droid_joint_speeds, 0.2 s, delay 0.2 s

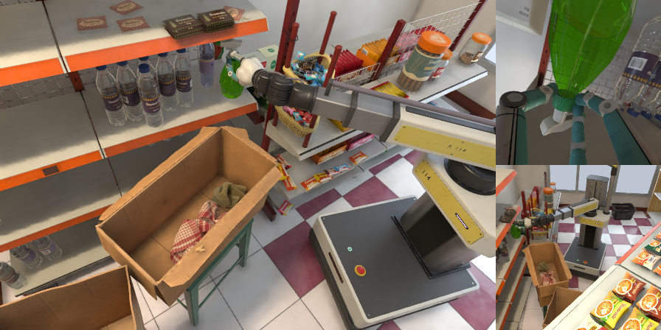R joints 32 91 79 -75 -36 -1, 658 -551 914, 38 -91 -15, 92 35 19, 17, tips 0 -40 146, 3 1 145, -6 3 146. Torso joints 471. Camera 895 336 1508, -23 -58 -78, -96 26 9

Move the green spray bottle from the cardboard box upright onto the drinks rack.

[0.02, 0.037, 0.037, -0.08, -0.21, 0.08, 0.76, 0.000, 0.000, 0.000, 0.000, 0.000, 0.000, 0.000, 0.000, 0.000, -0.015]
